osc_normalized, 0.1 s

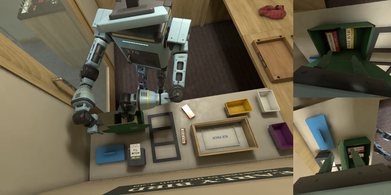R 636 -103 217, 4 18 -98, -89 -44 -12, 52. L 504 22 147, 30 -3 -95, -12 99 -7, 62. Base. Camera 696 366 1182, -33 -24 -91, -31 94 -13

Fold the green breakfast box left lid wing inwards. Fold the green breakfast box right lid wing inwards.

[0.000, 0.000, 0.000, 0.000, 0.000, 0.000, 0.06, -0.074, 0.141, 0.056, -0.028, -0.072, -0.216, -0.12, 0.000, 0.000, 0.000]
